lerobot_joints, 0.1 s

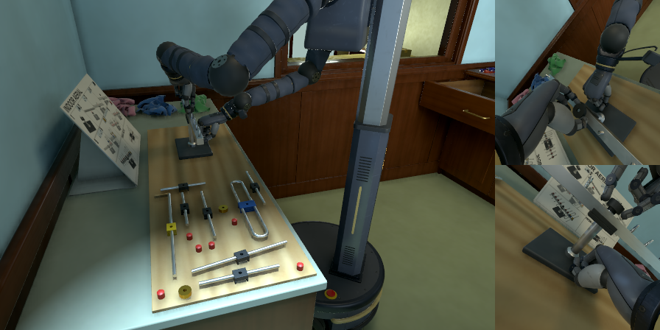R joints 16 -3 -55 67 -11 -24 28, 473 164 791, 26 24 -93, 71 60 35, 0, tips 34 67 99, 20 42 63, 5 40 64, -10 37 58, -22 37 55. L joints 29 48 -38 98 80 -68 -46, 482 214 945, -1 1 -100, -29 96 1, 18, tips 17 -25 124, 16 -71 125, 6 -43 68, -10 -40 61, -22 -40 55. Torso joints 825. Base. Camera -166 1140 1298, 37 -80 -46, -91 -42 -1
{"right_j1.pos": 15.9, "right_j2.pos": -3.1, "right_j3.pos": -54.7, "right_j4.pos": 67.1, "right_j5.pos": -11.5, "right_j6.pos": -23.7, "right_j7.pos": 28.0, "right_grip.pos": 0, "right_thumb_x.pos": 34.0, "right_thumb_y.pos": 67.3, "right_thumb_z.pos": 98.9, "right_index_x.pos": 20.3, "right_index_y.pos": 42.4, "right_index_z.pos": 63.4, "right_middle_x.pos": 5.2, "right_middle_y.pos": 40.1, "right_middle_z.pos": 63.9, "right_ring_x.pos": -9.8, "right_ring_y.pos": 37.3, "right_ring_z.pos": 58.4, "right_little_x.pos": -22.1, "right_little_y.pos": 37.4, "right_little_z.pos": 54.5, "left_j1.pos": 28.8, "left_j2.pos": 47.6, "left_j3.pos": -37.5, "left_j4.pos": 97.9, "left_j5.pos": 79.7, "left_j6.pos": -67.9, "left_j7.pos": -46.3, "left_grip.pos": 18, "left_thumb_x.pos": 16.8, "left_thumb_y.pos": -24.5, "left_thumb_z.pos": 124.0, "left_index_x.pos": 15.9, "left_index_y.pos": -71.1, "left_index_z.pos": 125.2, "left_middle_x.pos": 6.1, "left_middle_y.pos": -43.2, "left_middle_z.pos": 68.2, "left_ring_x.pos": -9.8, "left_ring_y.pos": -40.2, "left_ring_z.pos": 60.8, "left_little_x.pos": -21.7, "left_little_y.pos": -40.0, "left_little_z.pos": 55.1, "t1.pos": 825.1, "forward.pos": 0.0, "left.pos": 0.0, "turn_left.pos": 0.0}

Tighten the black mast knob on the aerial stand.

{"right_j1.pos": 15.6, "right_j2.pos": -4.2, "right_j3.pos": -53.8, "right_j4.pos": 64.0, "right_j5.pos": -13.6, "right_j6.pos": -22.3, "right_j7.pos": 28.3, "right_grip.pos": 0, "right_thumb_x.pos": 32.9, "right_thumb_y.pos": 60.2, "right_thumb_z.pos": 105.0, "right_index_x.pos": 20.3, "right_index_y.pos": 41.7, "right_index_z.pos": 64.3, "right_middle_x.pos": 5.2, "right_middle_y.pos": 39.9, "right_middle_z.pos": 64.2, "right_ring_x.pos": -9.8, "right_ring_y.pos": 37.3, "right_ring_z.pos": 58.4, "right_little_x.pos": -21.6, "right_little_y.pos": 37.3, "right_little_z.pos": 55.2, "left_j1.pos": 18.1, "left_j2.pos": 45.3, "left_j3.pos": -28.5, "left_j4.pos": 107.5, "left_j5.pos": 58.5, "left_j6.pos": -63.7, "left_j7.pos": -15.7, "left_grip.pos": 22, "left_thumb_x.pos": 16.3, "left_thumb_y.pos": -21.5, "left_thumb_z.pos": 124.0, "left_index_x.pos": 15.9, "left_index_y.pos": -72.5, "left_index_z.pos": 125.2, "left_middle_x.pos": 6.1, "left_middle_y.pos": -43.2, "left_middle_z.pos": 70.2, "left_ring_x.pos": -9.9, "left_ring_y.pos": -40.2, "left_ring_z.pos": 61.9, "left_little_x.pos": -21.6, "left_little_y.pos": -40.0, "left_little_z.pos": 56.1, "t1.pos": 824.9, "forward.pos": 0.1, "left.pos": 0.0, "turn_left.pos": 0.0}
